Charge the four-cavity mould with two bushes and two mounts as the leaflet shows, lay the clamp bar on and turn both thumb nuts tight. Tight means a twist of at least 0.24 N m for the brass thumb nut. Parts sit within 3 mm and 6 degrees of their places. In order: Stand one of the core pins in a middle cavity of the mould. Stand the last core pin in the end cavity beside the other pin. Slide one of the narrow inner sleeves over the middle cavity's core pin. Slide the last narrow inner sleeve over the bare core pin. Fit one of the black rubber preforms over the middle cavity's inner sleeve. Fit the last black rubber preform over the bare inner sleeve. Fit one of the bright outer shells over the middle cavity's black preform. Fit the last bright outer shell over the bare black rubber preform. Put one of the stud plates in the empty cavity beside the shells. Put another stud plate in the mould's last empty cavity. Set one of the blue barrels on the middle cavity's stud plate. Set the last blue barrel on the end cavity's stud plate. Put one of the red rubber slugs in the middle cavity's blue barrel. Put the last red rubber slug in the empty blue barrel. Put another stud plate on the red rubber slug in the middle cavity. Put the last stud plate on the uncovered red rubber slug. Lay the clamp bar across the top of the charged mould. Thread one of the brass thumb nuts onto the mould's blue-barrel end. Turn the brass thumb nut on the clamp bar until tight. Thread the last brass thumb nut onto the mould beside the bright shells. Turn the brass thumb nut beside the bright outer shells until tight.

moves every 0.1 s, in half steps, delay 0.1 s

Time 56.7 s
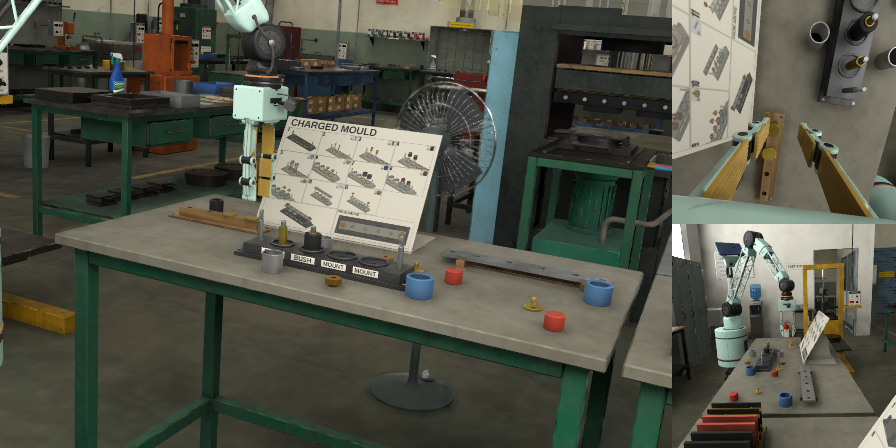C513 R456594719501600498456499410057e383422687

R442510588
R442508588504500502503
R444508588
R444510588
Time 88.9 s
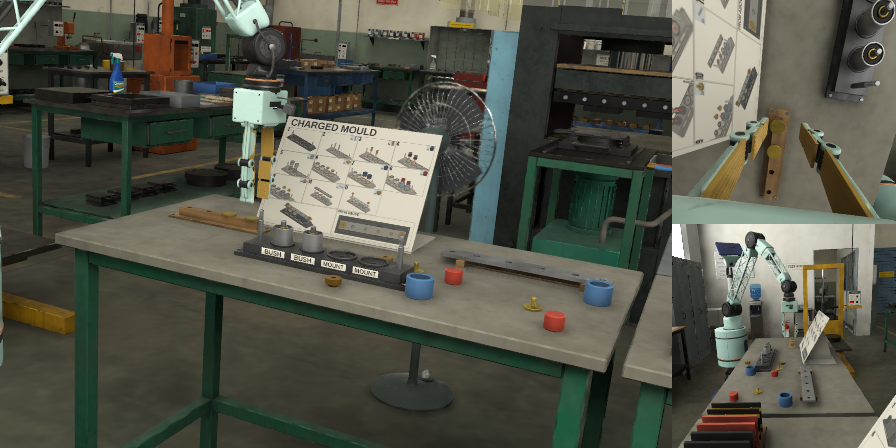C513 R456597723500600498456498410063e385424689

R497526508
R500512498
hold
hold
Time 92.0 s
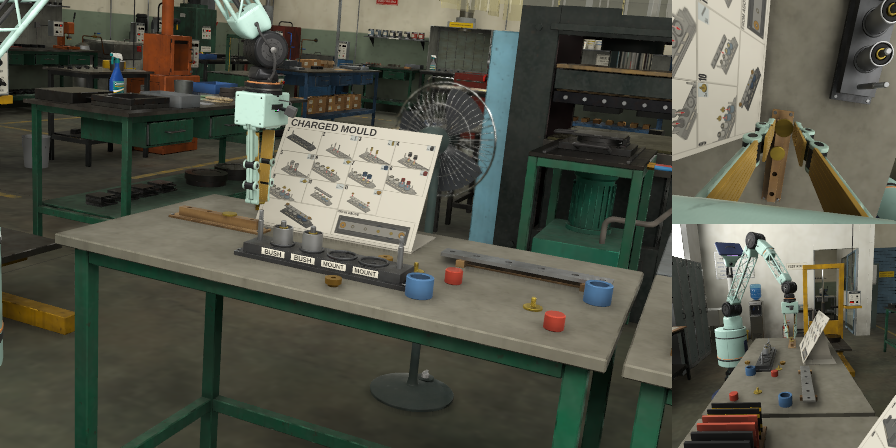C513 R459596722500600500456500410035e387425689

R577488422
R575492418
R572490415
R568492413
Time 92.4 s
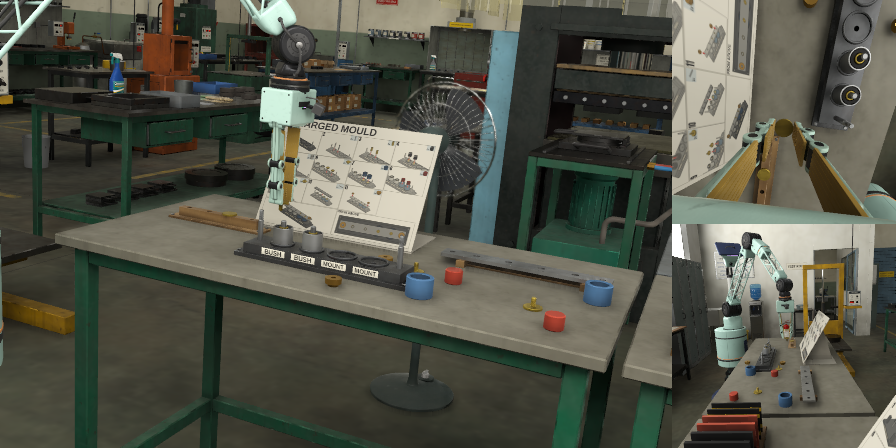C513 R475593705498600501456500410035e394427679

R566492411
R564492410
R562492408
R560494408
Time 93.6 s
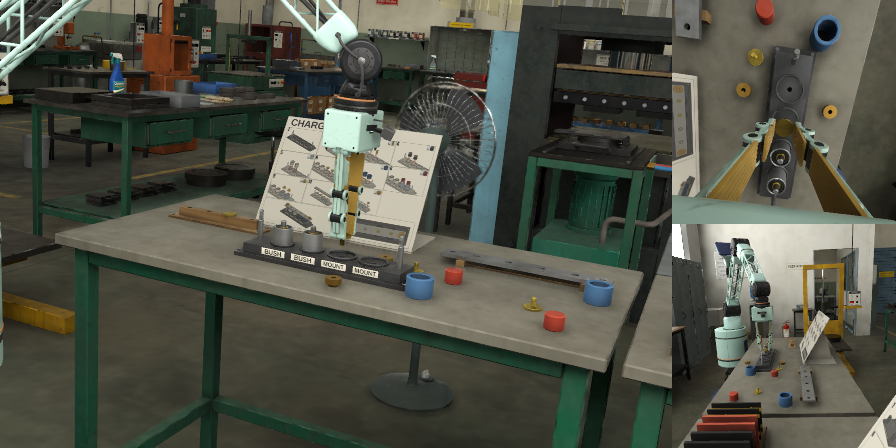C513 R509599655498600501456500410035e416442651

R500514502
hold
R498500500
hold
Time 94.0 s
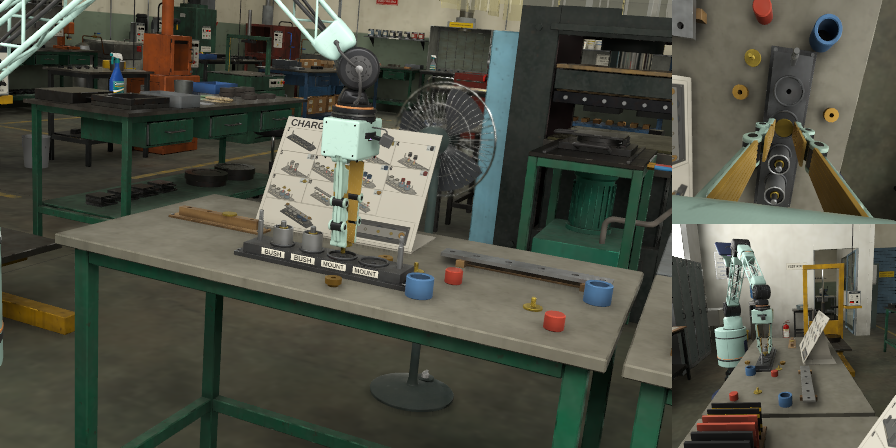C513 R510601654500600500456500410035e417443652

hold
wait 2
R500502500
R500504500
R500506500
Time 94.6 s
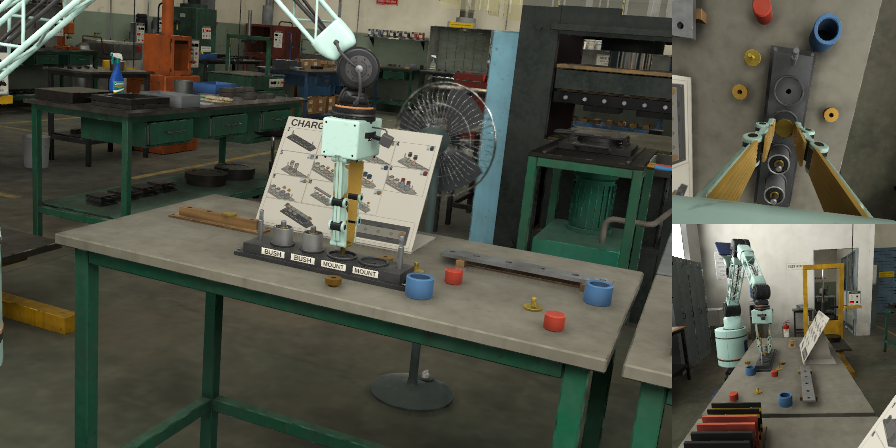C513 R510601654500600500456500410035e417443651

R500508500
R500510500
R500512500
R500512500
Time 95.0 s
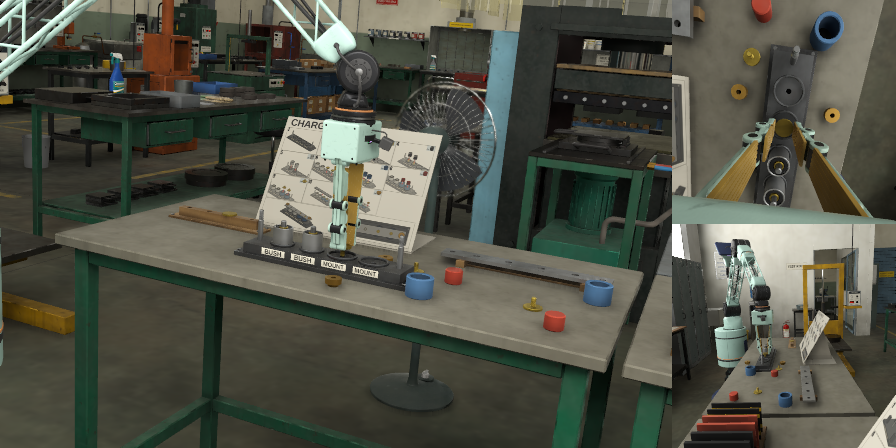C513 R510603654500600500456500410035e418444651

R500510500
R500510500
R500510500
R500508500
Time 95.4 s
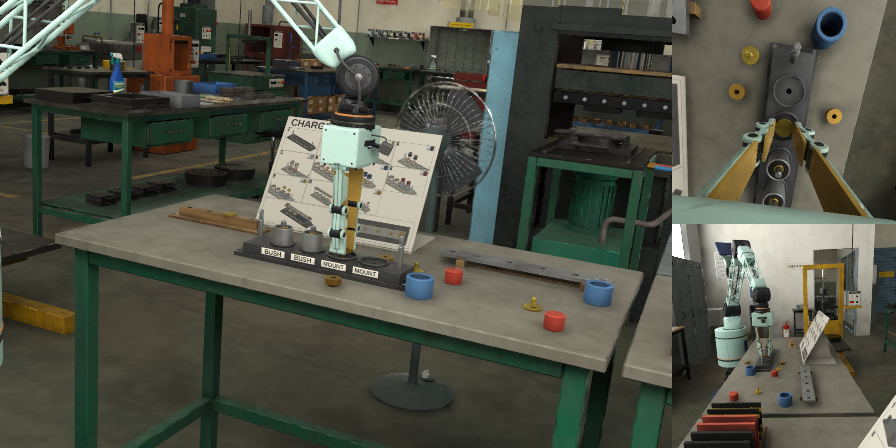C513 R510606654500600500456500410035e419445651

hold
hold
R500500500500500500515
R500500500500500500512
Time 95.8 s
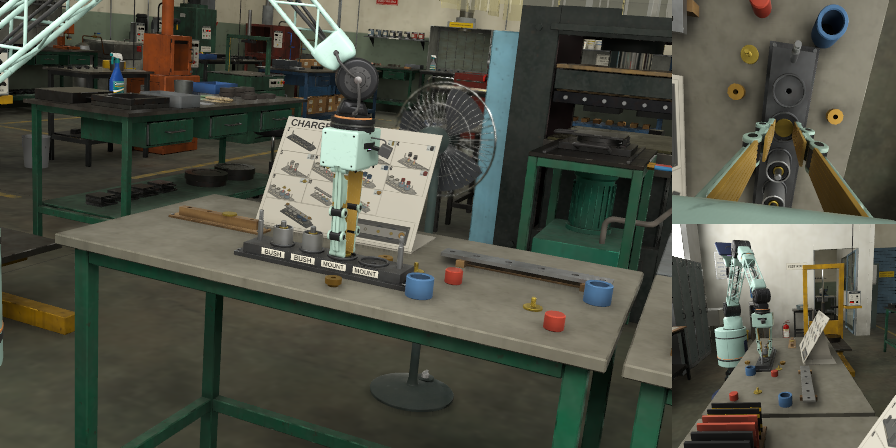C513 R509607654500600500456500410035e420446651

hold
hold
R500498500
R500488500
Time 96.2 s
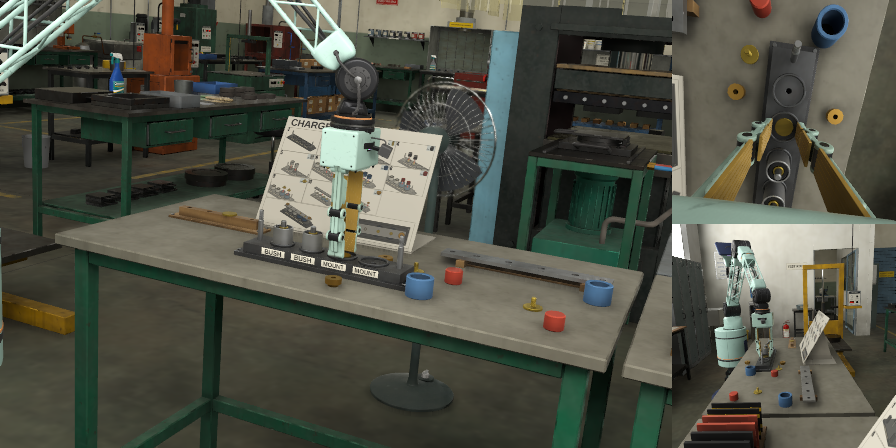C513 R509607654500600500456500410047e420446652

R500474502
R495454506
R489442513
R472436533
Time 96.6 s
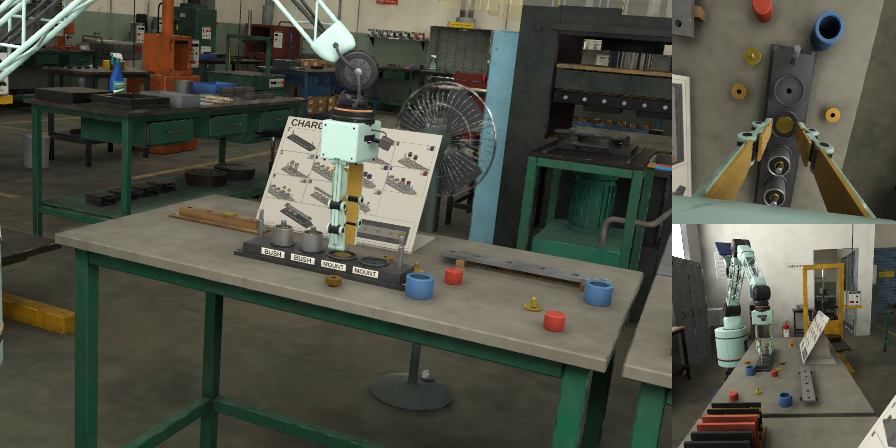C513 R509601655500600500456500410047e417443652

R454442553500500500503
R440456570
R434474573500500502505
R431492577
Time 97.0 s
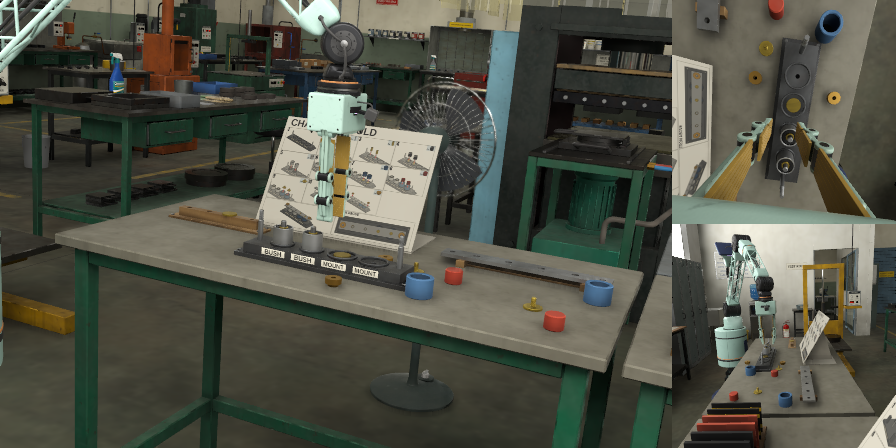C513 R500589665502600500456501410049e406433657

R431500579
R429508579
R431510579502500504503
R431514577
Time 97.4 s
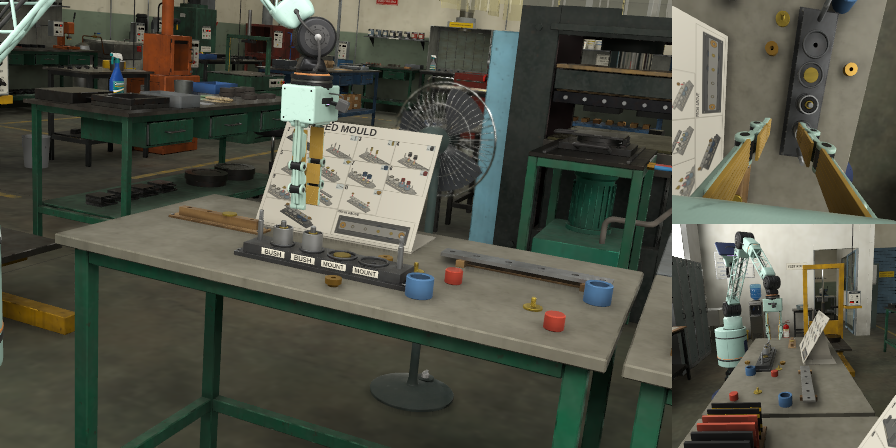C513 R486588681502600499456500410052e397427666

R431514577
R429514579
R431514579502500502503
R431516577
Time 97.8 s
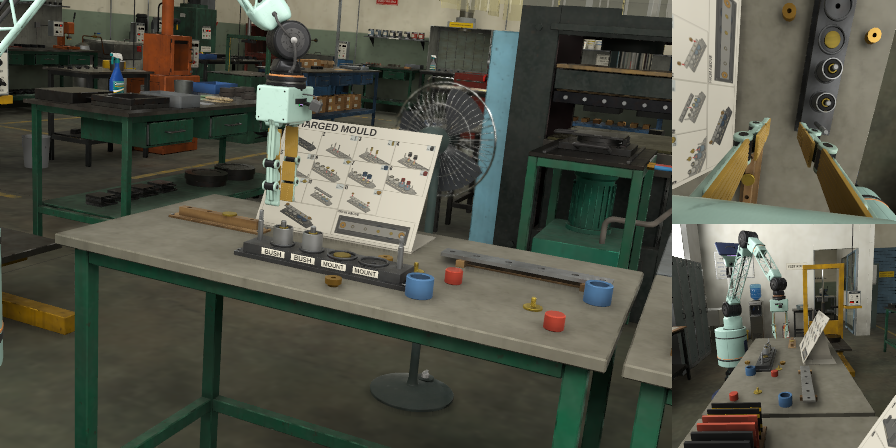C513 R471591698501600499456500410055e390423675

R431516577
R431514577
R433514579504500502504
R433516577
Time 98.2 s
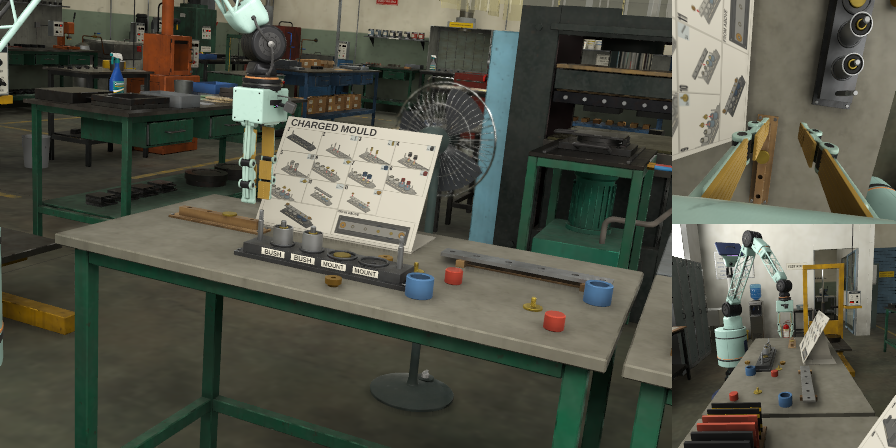C513 R457594715501600499456499410058e384421684

R438520572
R447524559
R461526546
R477526526
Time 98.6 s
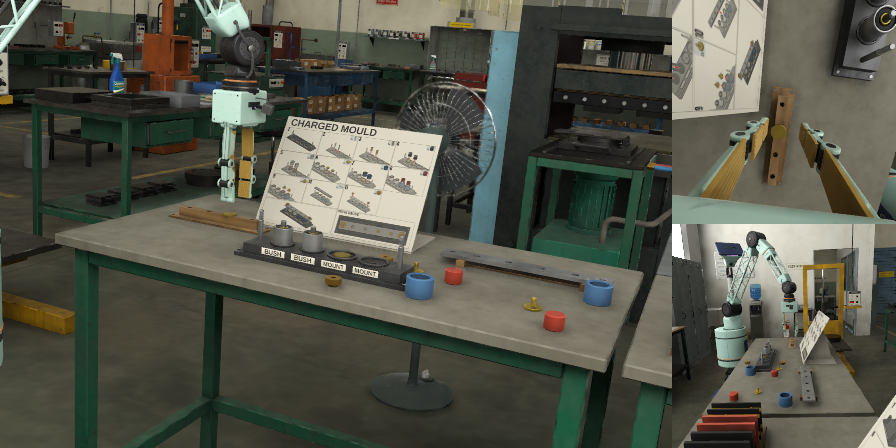C513 R443598729501600499456499410062e379421693

R491524511
R500514502
hold
hold
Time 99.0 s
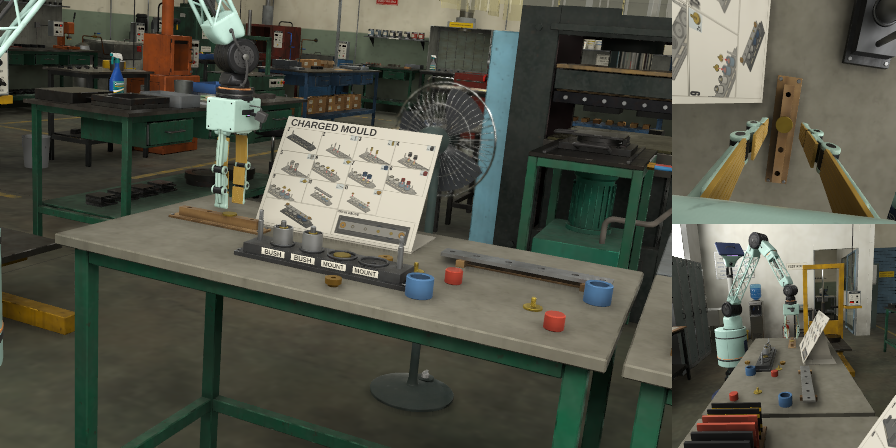C513 R440603733500600499456500410062e380423697

hold
hold
hold
hold
R500516500
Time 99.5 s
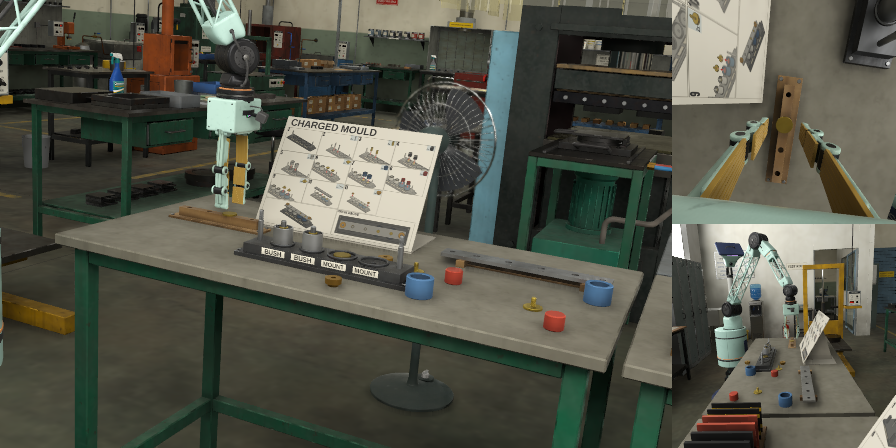C513 R440603733500600500456500410062e380423696

R498530500
R498530500
R500518500
R500508500
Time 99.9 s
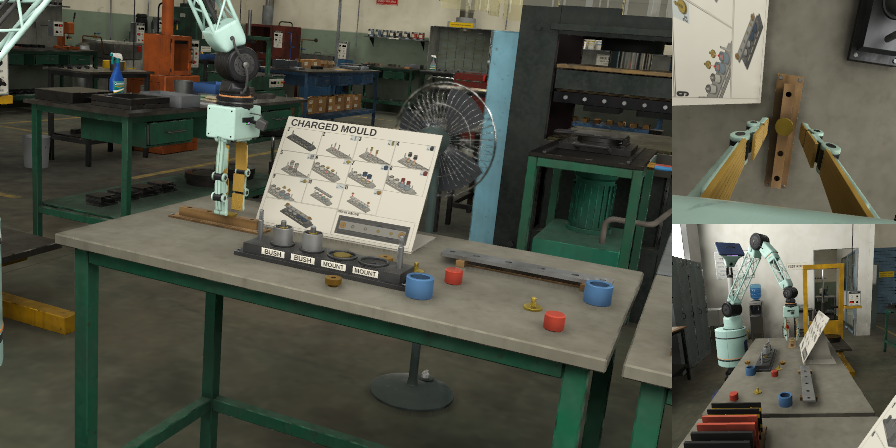C513 R440608733500600500456500410062e383426698

hold
hold
R500498500500500500464
R500500500
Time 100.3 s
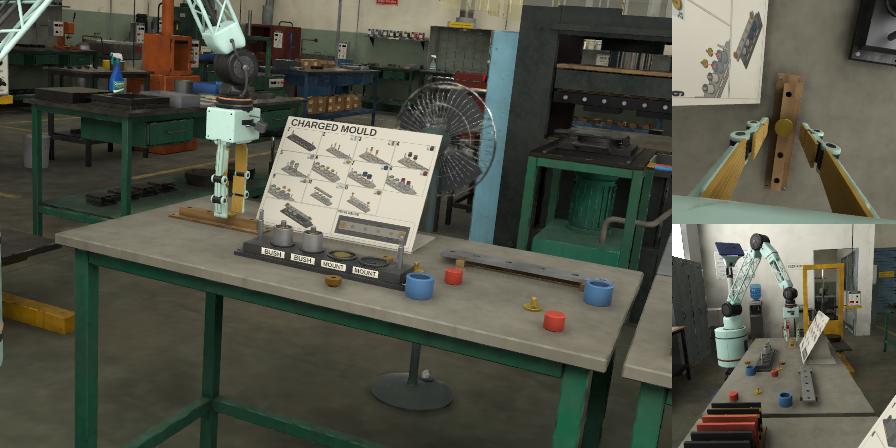C513 R440609733500600500456500410062e384426698

hold
hold
hold
hold
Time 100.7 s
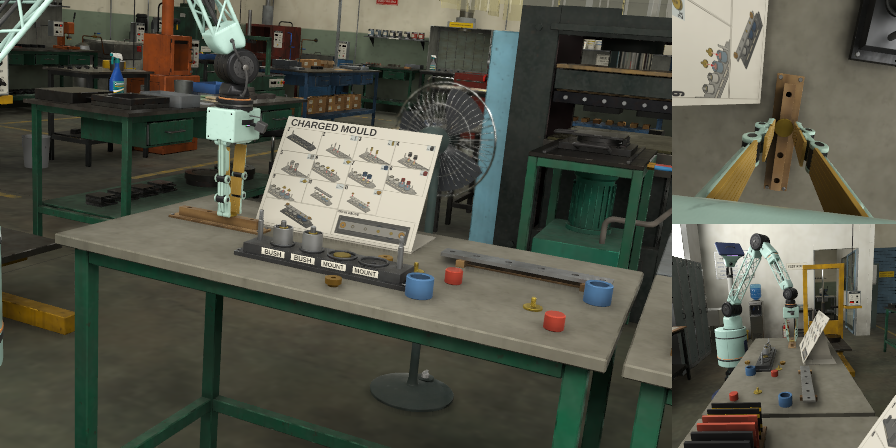C513 R440609733500600500456500410036e384426698

hold
hold
R500490500
R500478500
R500466500
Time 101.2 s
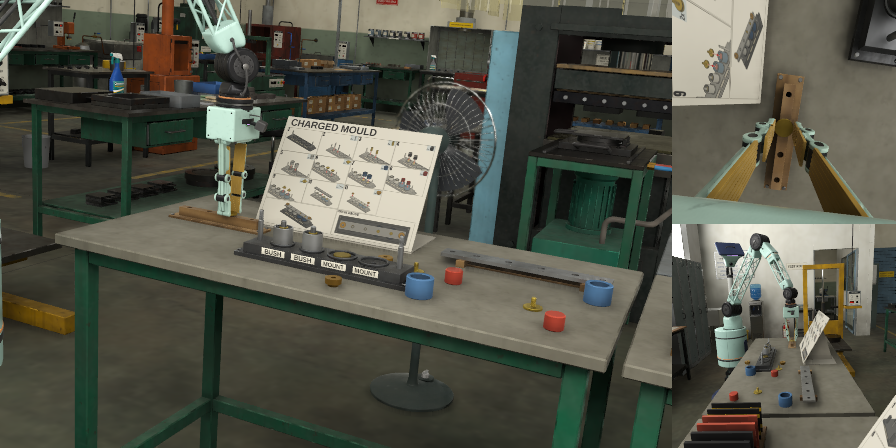C513 R440607733500600500456500410035e383426698

R502460498
R511452489
R525444477
R545452455
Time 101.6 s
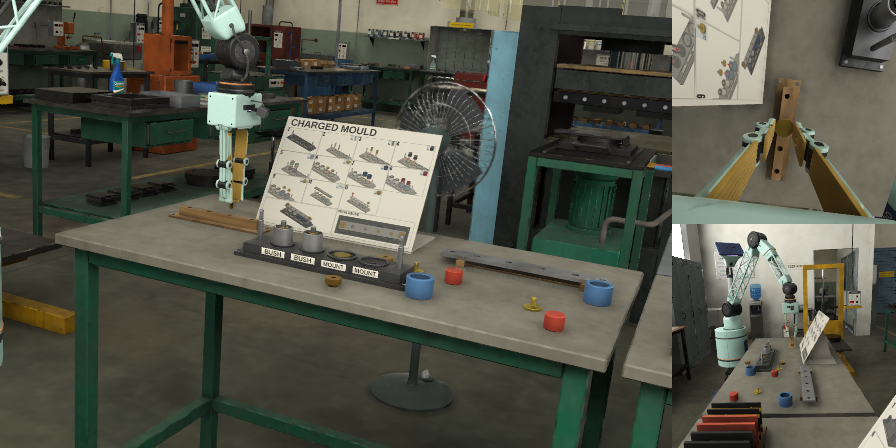C513 R442598731501600500456501410035e379422694

R563468436
R574486426
R575494422
R577500424
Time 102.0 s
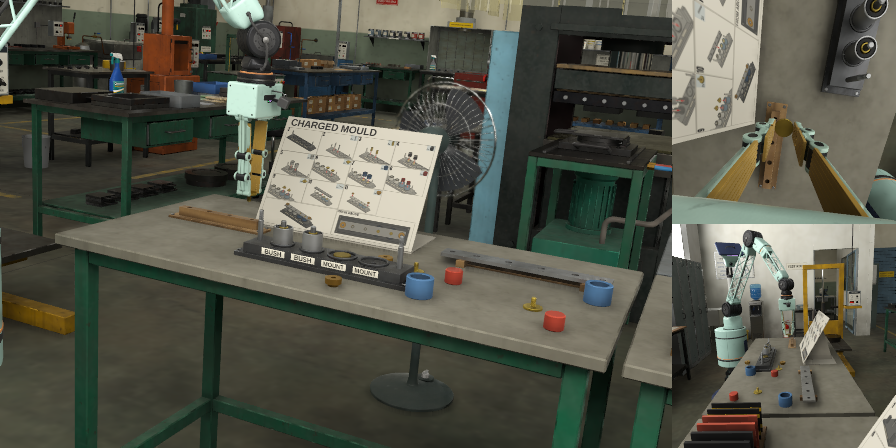C513 R455592718499600501456501410035e381420685

R577502424
R575504424
R575502424
R577502424
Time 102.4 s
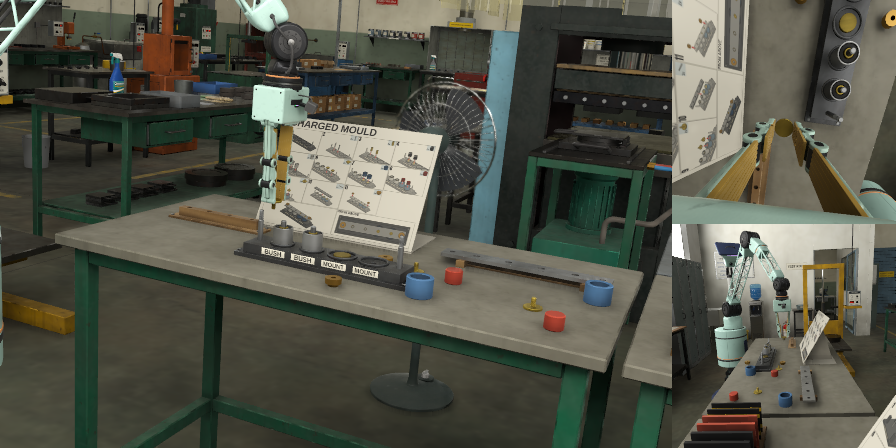C513 R471592702499600501456501410035e390424677

R577504424
R575504424
R575504424
R575502422
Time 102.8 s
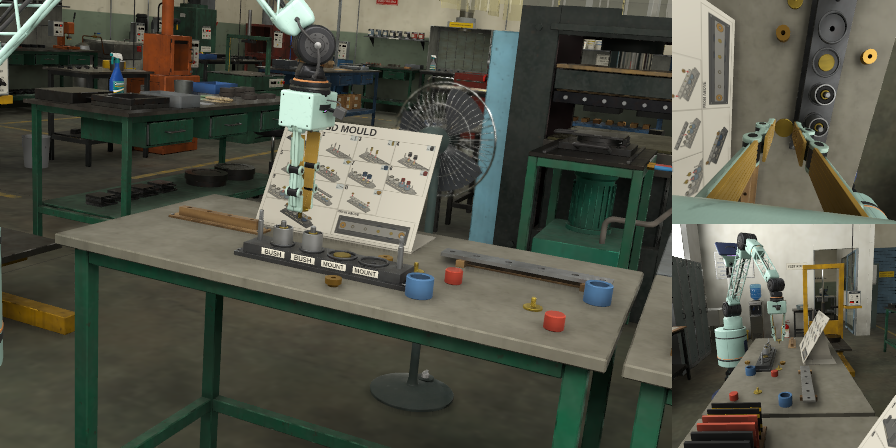C513 R487592686498600501456500410035e400429668

R577502422
R577504424
R577504424
R577504424
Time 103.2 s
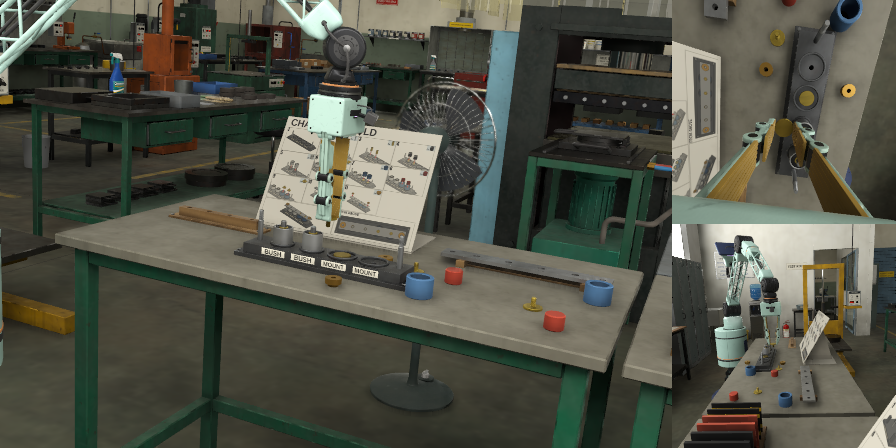C513 R503592669498600501456500410035e409436660

R575506424
R572512427
R568518433
R554530446
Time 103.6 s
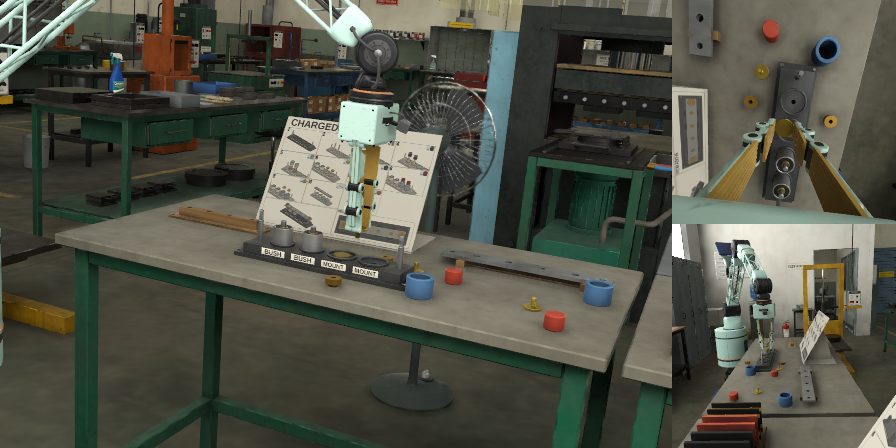C513 R519594654498600501456500410035e419445651

R539536460
R522536480
R507526493
R500514500
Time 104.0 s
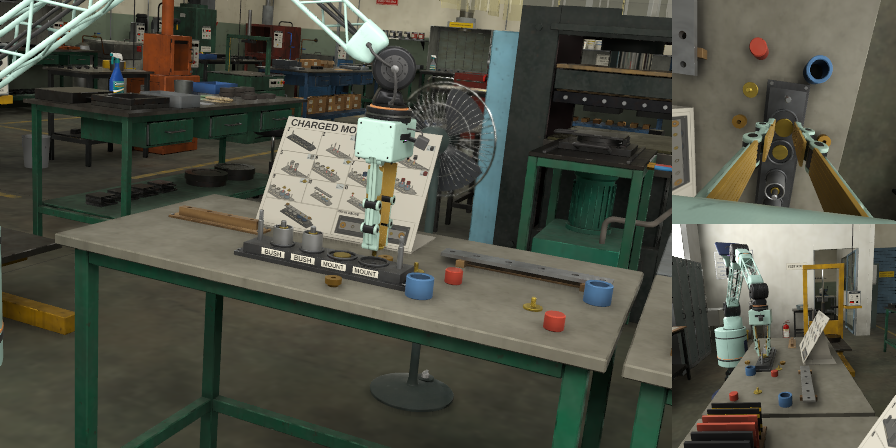C513 R526600646499600501456500410035e426453647

hold
R500500502
hold
hold
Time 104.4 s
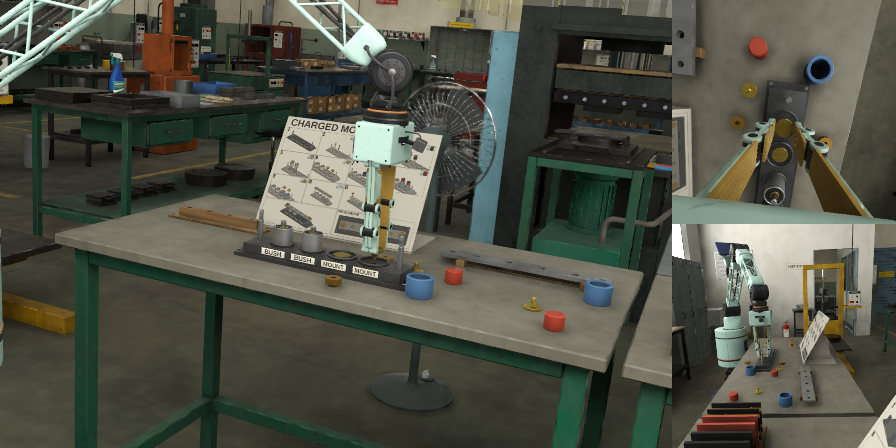C513 R526601646500600500456500410035e426453647

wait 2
R500502500
R500504500
R500506500
R500508500
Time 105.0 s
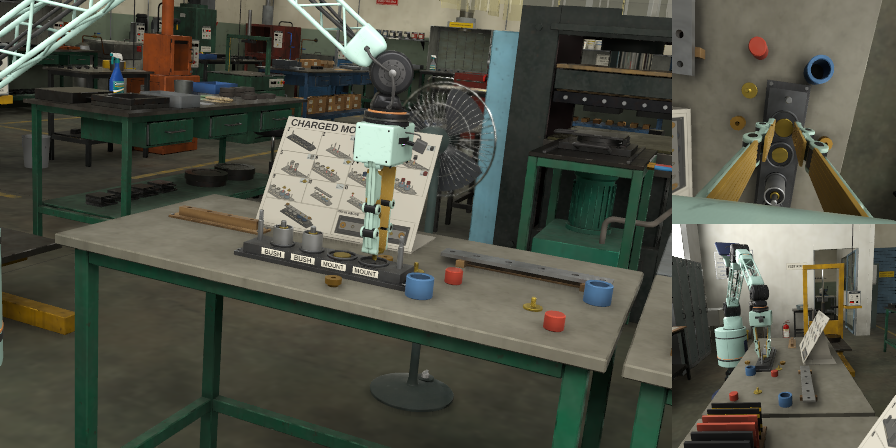C513 R526602646500600500456500410035e426453647

R500510500
R500510500
R500510500
R500510500
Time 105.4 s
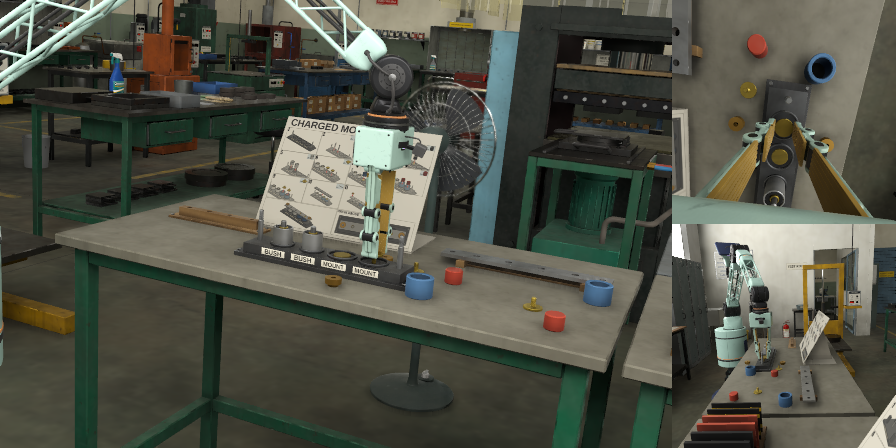C513 R526604646500600500456500410035e427454647

R500512500
R500510500
R500508500
hold
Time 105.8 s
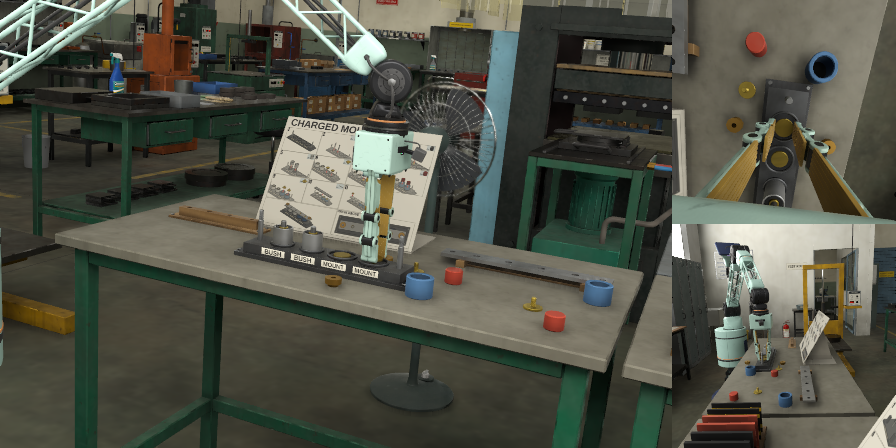C513 R526606646500600500456500410035e428455647

hold
hold
R500500500500500500514
R500500500500500500512
hold
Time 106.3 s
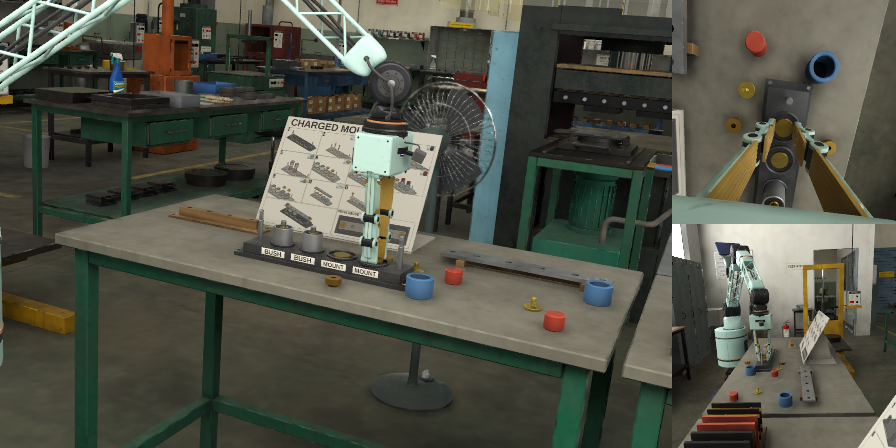C513 R526607646500600500456500410035e428455647

hold
hold
hold
R500494500
R500482500
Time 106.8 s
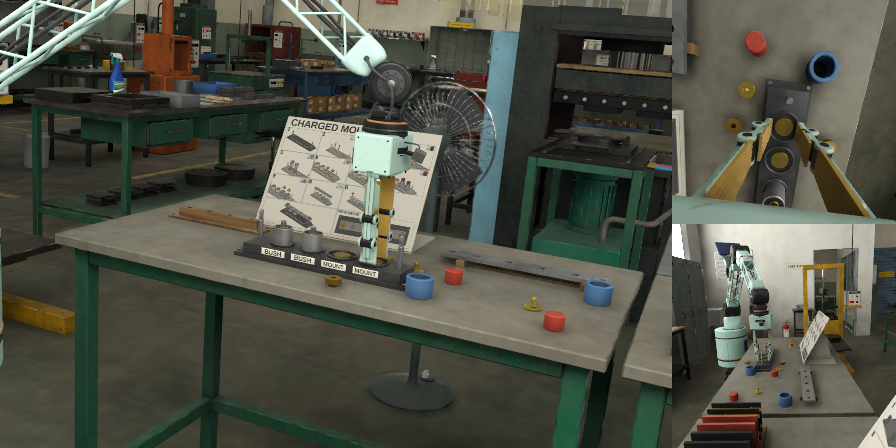C513 R526607647500600500456500410047e428455647

R504468496
R515460494
R536464484500500500506
R559476474
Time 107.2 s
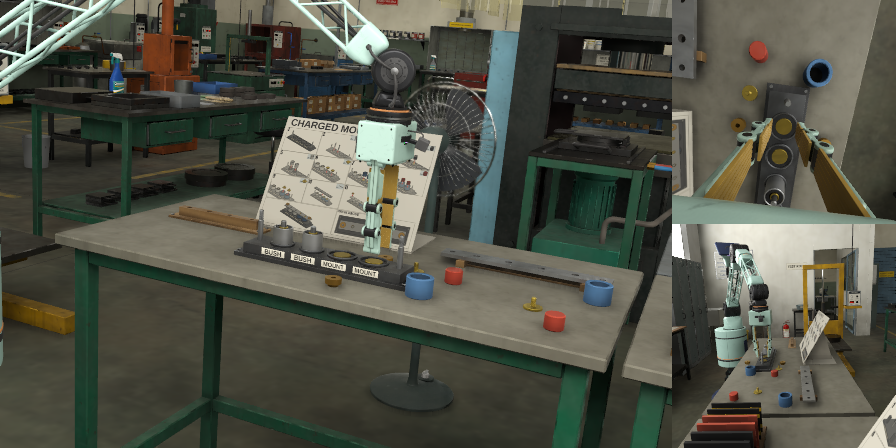C513 R528600646500600500456500410047e427454647

R575490460500500500514
R574500446
R562502432500500500515
R541506420
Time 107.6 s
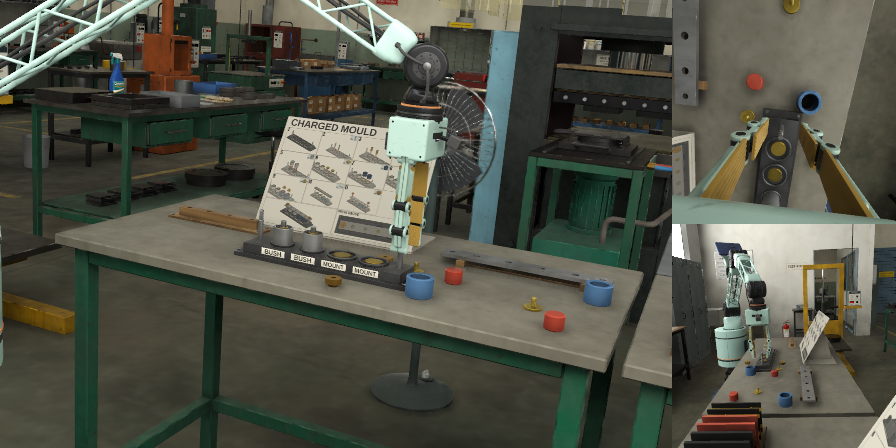C513 R542597636499600500456500410064e434463642

R522512424500500496508
R511520437
R506524462
R504522482
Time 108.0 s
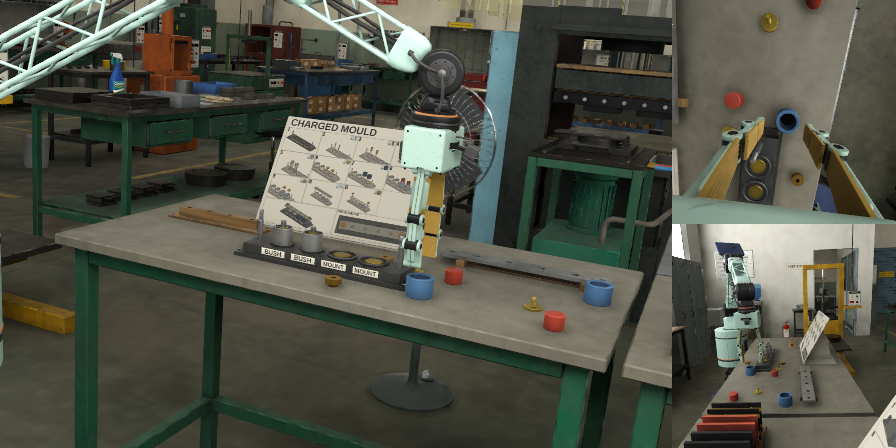C513 R547600622500600501456501410078e438471633

R500514496
hold
R500502500498500500500
R500500500
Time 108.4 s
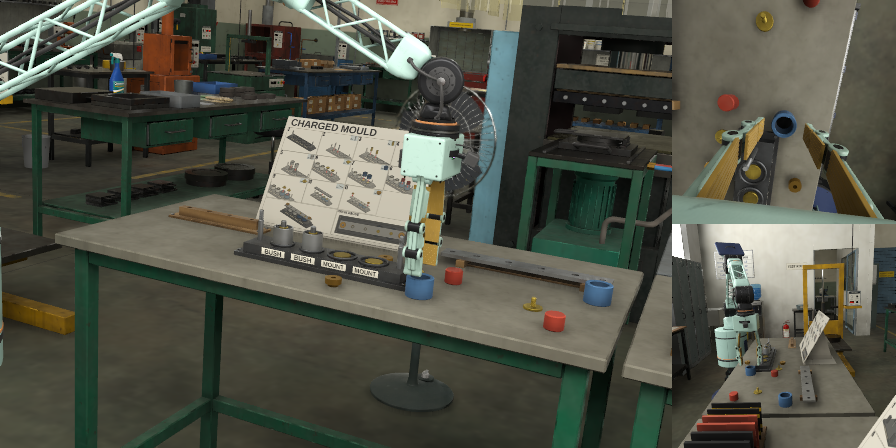C513 R547603621500600501456501410078e439472632

hold
hold
hold
hold
R502518500
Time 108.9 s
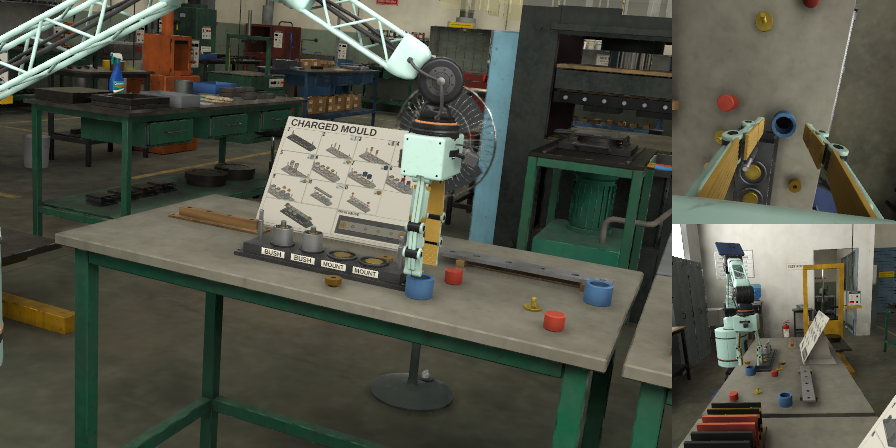C513 R547603621500600500456500410078e439472632

R502534500
R502542500
R500534500
R500524500
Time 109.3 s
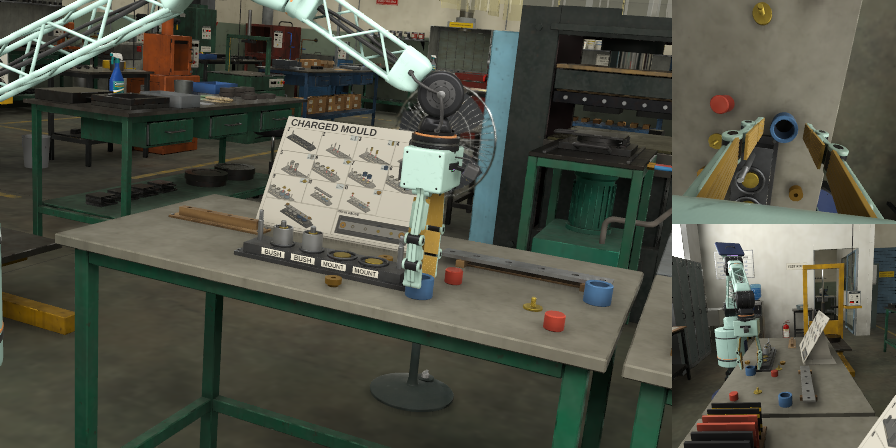C513 R547609621500600500456500410078e441475632

R500518500
hold
hold
hold
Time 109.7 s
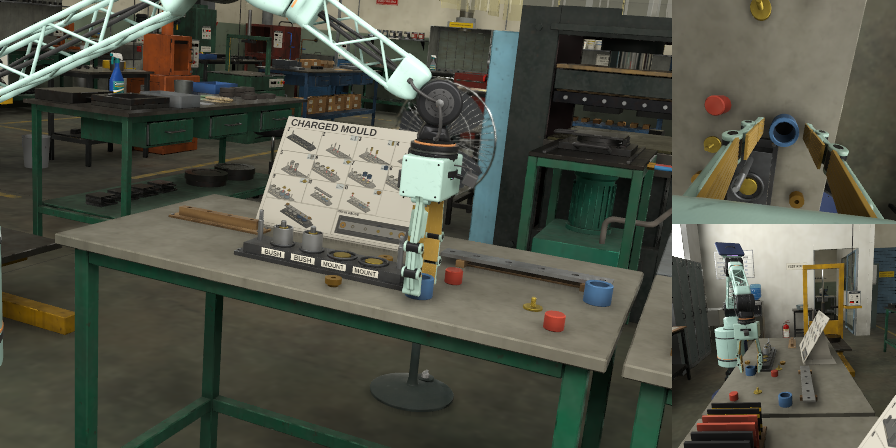C513 R547612621500600500456500410078e441476632

R500500500500500500464
hold
hold
hold
hold
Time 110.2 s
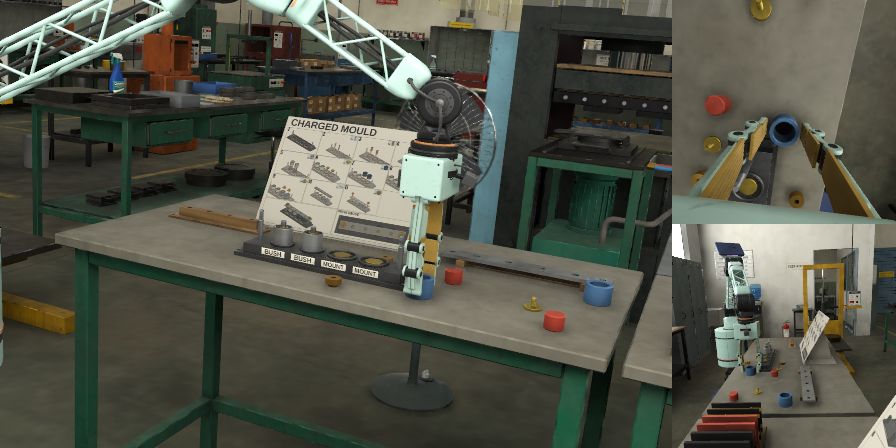C513 R547612621500600500456500410060e441476632

hold
hold
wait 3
R500492500
R498482500
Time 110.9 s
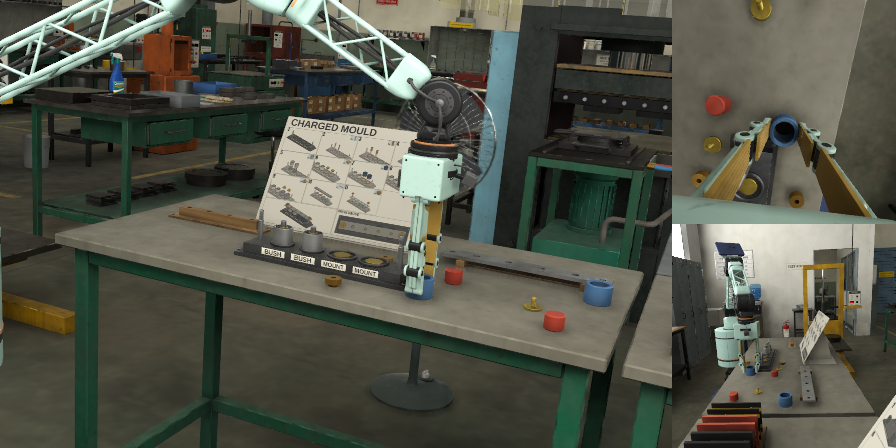C513 R547612621500600500456500410052e441476632

R496462500
R488448497
R466444494
R443452492
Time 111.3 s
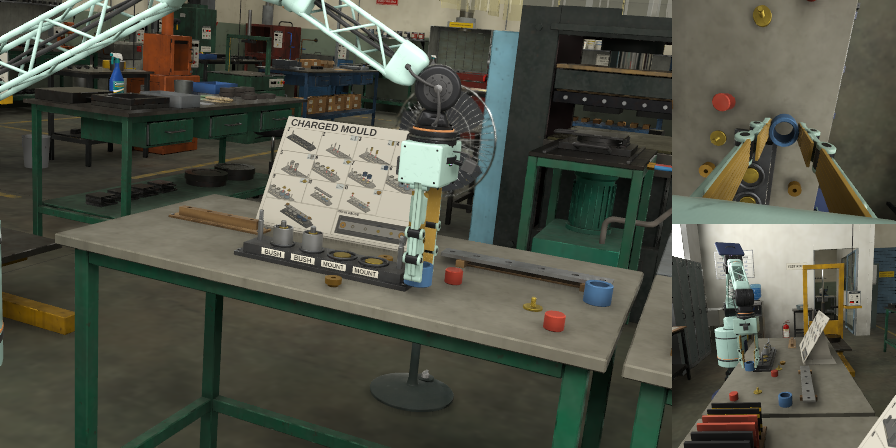C513 R545604620500600500456500410052e439472632

R427466502
R419480519
R425490546
R432490569
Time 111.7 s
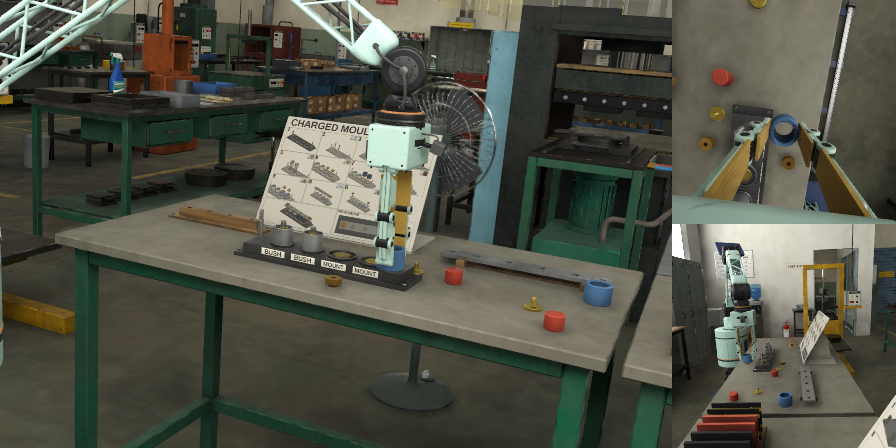C513 R530599622502600500456501410052e428456633

R441488584
R446490589
R452492589
R456496586
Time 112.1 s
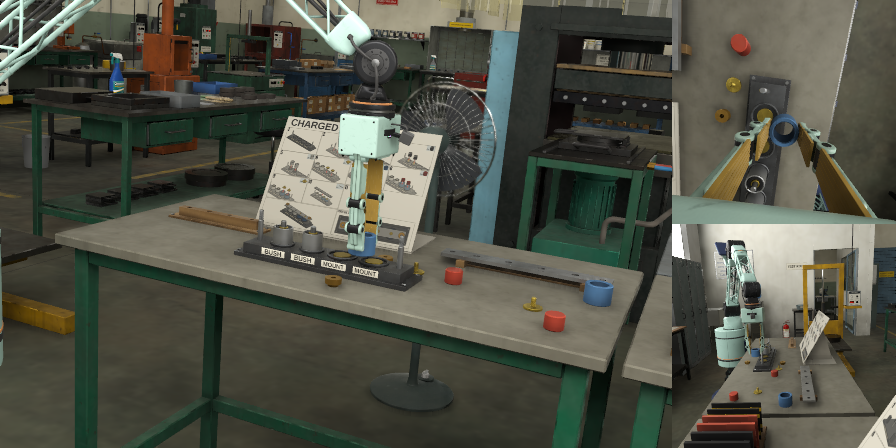C513 R517597640501600499456500410052e420446642

R462502572
R472512555
R484518533
R495518511
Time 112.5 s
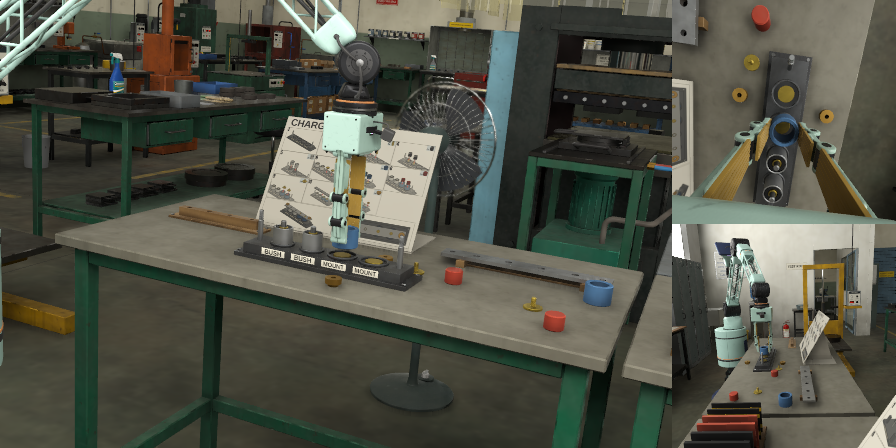C513 R510599654501600499456500410052e416442651

R500510502
hold
hold
hold
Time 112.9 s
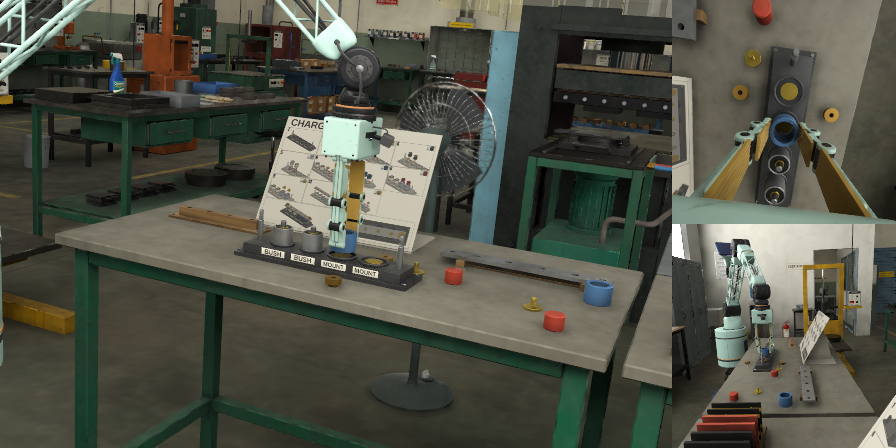C513 R510601654500600500456500410052e417443651

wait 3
R500500498
R498502498
R498504498
R500506500
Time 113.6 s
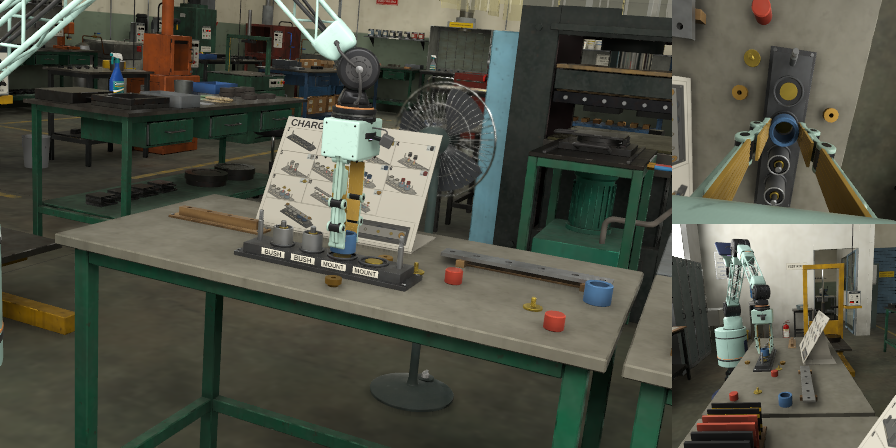C513 R510602654500600500456500410052e417443651

R500508500
R500508500
R500506500
R500506500
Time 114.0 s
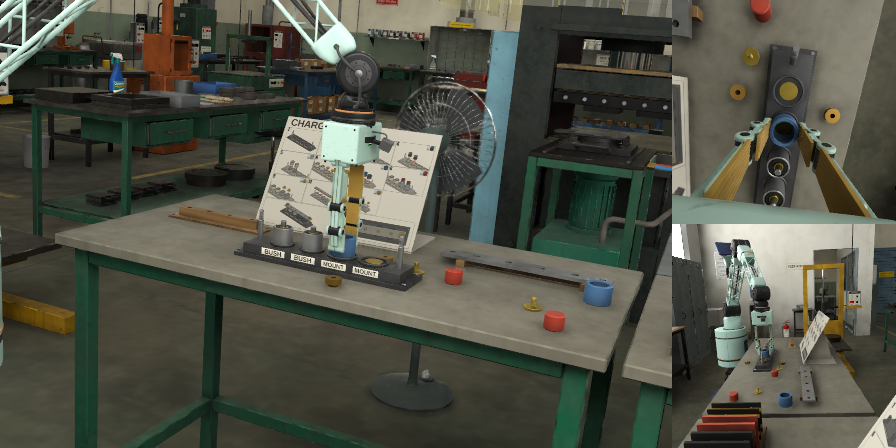C513 R510604654500600500456500410052e418444651

R500506500
hold
hold
R500502500500500500514
